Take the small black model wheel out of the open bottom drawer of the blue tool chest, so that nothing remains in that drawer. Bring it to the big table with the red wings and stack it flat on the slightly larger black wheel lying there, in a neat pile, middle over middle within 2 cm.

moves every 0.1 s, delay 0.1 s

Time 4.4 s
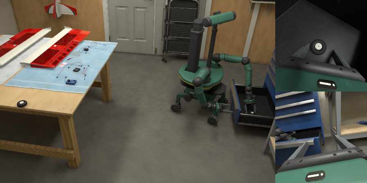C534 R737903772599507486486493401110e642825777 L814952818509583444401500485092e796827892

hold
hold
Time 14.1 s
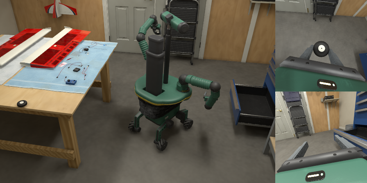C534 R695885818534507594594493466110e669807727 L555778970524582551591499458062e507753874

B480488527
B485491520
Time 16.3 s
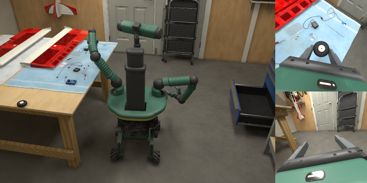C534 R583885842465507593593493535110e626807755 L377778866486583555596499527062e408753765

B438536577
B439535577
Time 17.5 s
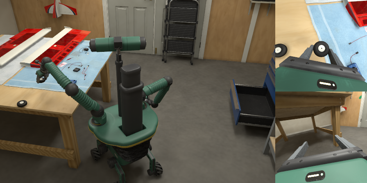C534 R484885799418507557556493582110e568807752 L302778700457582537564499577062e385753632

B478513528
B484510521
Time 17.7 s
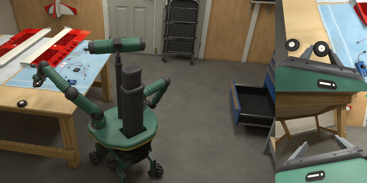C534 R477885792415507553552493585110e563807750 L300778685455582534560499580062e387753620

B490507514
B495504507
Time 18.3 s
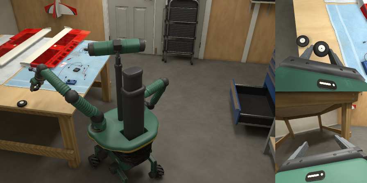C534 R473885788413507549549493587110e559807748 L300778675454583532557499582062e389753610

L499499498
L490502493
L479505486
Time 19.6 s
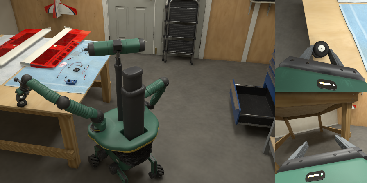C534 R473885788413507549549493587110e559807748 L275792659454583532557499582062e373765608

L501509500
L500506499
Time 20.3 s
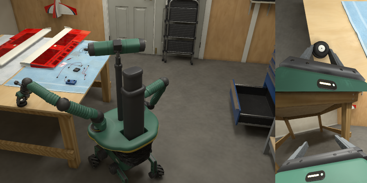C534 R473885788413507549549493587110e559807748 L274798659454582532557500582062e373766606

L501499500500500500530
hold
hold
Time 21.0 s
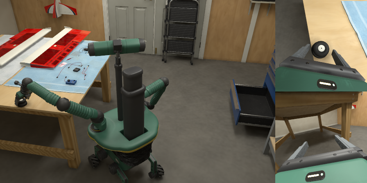C534 R473885788413507549549493587110e559807748 L275798659454583532557500582092e373766606

L506483495
L513472490
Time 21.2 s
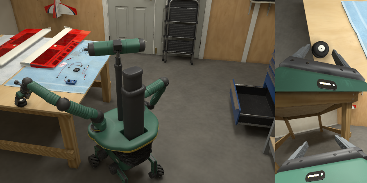C534 R473885788413507549549493587110e559807748 L275796659454583532557500582092e373766606

L521465485
L527463482
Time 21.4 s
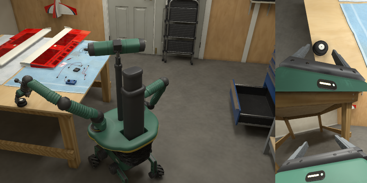C534 R473885788413507549549493587110e559807748 L278790656453582532557500582092e375764606

L531465479
L531469478
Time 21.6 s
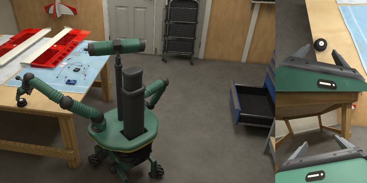C534 R473885788413507549549493587110e559807748 L284782652453582532557500583092e379761605

L529474480
L524480483
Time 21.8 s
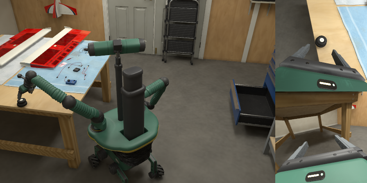C534 R473885788413507549549493587110e559807748 L290776648453582532556500583092e385759603

L519486487e509500492
L512491491
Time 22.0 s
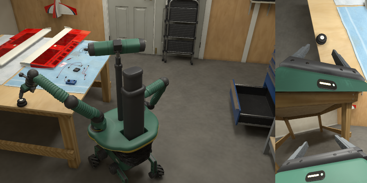C534 R473885788413507549549493587110e559807748 L295773645453582532556500583092e389758601

hold
hold
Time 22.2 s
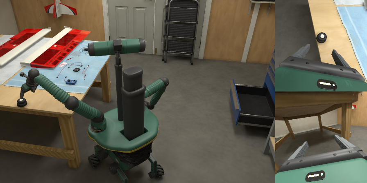C534 R473885788413507549549493587110e559807748 L297771643453582532556500583092e390758599

hold
hold
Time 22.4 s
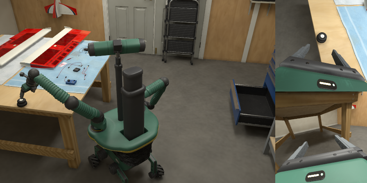C534 R473885788413507549549493587110e559807748 L297771643453582532557500582092e390758600

hold
L501499499
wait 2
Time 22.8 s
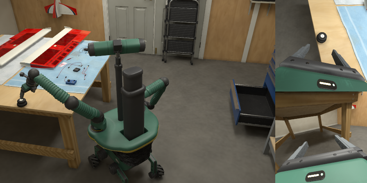C534 R473885788413507549549493587110e559807748 L297771643454583532557500582092e390758600

hold
hold
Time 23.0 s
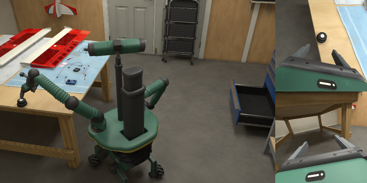C534 R473885788413507549549493587110e559807748 L297771643454582532557500582092e390758599

hold
hold
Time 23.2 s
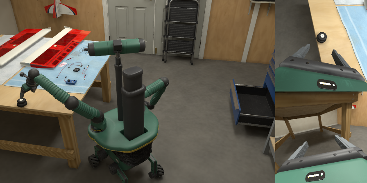C534 R473885788413507549549493587110e559807748 L297771643454583532557500582092e390758599

hold
hold
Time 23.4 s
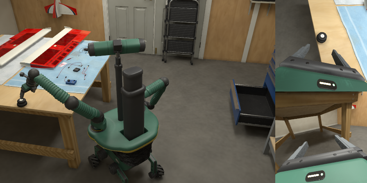C534 R473885788413507549549493587110e559807748 L297771643454583532557500582092e390758599

hold
hold
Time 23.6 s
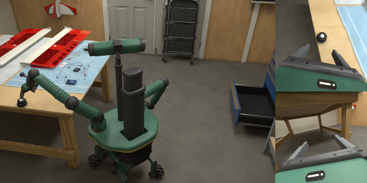C534 R473885788413507549549493587110e559807748 L297771643454583532557500582092e390758599

done
